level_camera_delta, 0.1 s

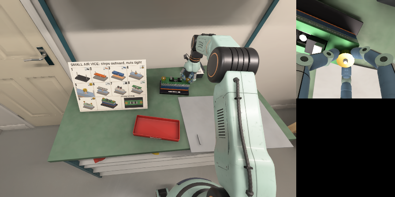R 263 602 631, 0 100 -1, 98 0 -19, 23, tips 0 -20 146, 18 8 146, -16 11 146. Base. Head -5 52. Camera 700, 0 79 62, 100 0 0

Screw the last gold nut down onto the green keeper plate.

R499500500500525500485t500514494i479493489m515487490 B500500500
